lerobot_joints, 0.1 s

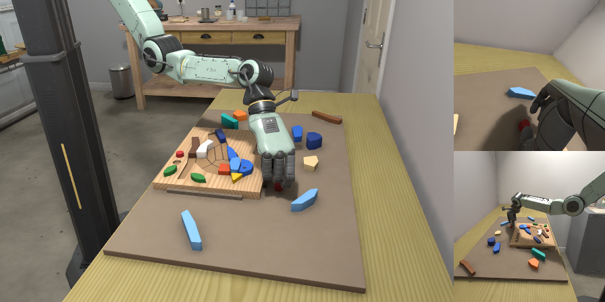R joints 45 36 59 -25 -64 42, 549 -559 40, 1 -3 -100, 13 -99 4, 17, tips 22 30 129, 23 82 131, 8 52 89, -13 49 80. Torso joints 730. Base. Camera 390 -1269 509, 5 88 -47, 100 -7 -4
{"j1.pos": 45.0, "j2.pos": 35.5, "j3.pos": 59.1, "j4.pos": -25.1, "j5.pos": -64.1, "j6.pos": 42.5, "grip.pos": 15, "thumb_x.pos": 22.0, "thumb_y.pos": 30.5, "thumb_z.pos": 129.0, "index_x.pos": 22.8, "index_y.pos": 82.0, "index_z.pos": 130.9, "middle_x.pos": 8.3, "middle_y.pos": 51.9, "middle_z.pos": 89.2, "ring_x.pos": -13.4, "ring_y.pos": 48.8, "ring_z.pos": 79.8, "t1.pos": 729.5, "forward.pos": 0.0, "left.pos": 0.0, "turn_left.pos": 0.0}

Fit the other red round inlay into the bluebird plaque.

{"j1.pos": 45.0, "j2.pos": 35.7, "j3.pos": 57.3, "j4.pos": -25.5, "j5.pos": -62.6, "j6.pos": 43.3, "grip.pos": 16, "thumb_x.pos": 21.9, "thumb_y.pos": 30.4, "thumb_z.pos": 129.0, "index_x.pos": 22.8, "index_y.pos": 82.0, "index_z.pos": 130.9, "middle_x.pos": 8.3, "middle_y.pos": 51.9, "middle_z.pos": 89.4, "ring_x.pos": -13.4, "ring_y.pos": 48.8, "ring_z.pos": 79.9, "t1.pos": 729.5, "forward.pos": 0.1, "left.pos": 0.0, "turn_left.pos": 0.0}
